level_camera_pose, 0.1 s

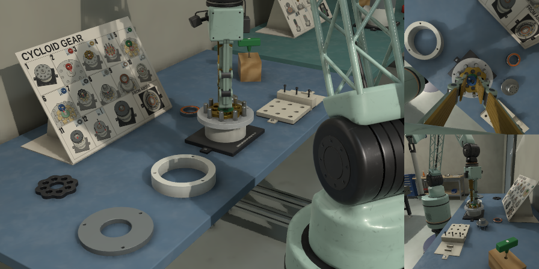R 50 530 1318, 0 100 0, -4 0 100, 31. Base. Camera 653, -1 44 90, 100 2 0
R513633580500600500496500600031 B500500500

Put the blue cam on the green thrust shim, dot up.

R513635580500600500496500600000
